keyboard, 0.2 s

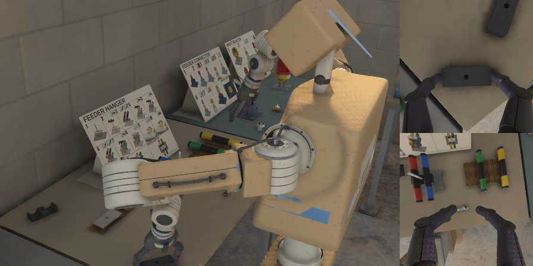R 157 653 1539, -27 94 21, 62 0 78, 35, tips 0 -26 146, 0 25 146. L -87 873 1000, -12 95 28, 91 0 41, 92, tips 0 55 146, 0 -54 146. Base. Camera 894, 2 43 90, 100 -4 0

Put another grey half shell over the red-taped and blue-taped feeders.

R> x1 L> x1 thumb 0 5 0 index 0 3 0
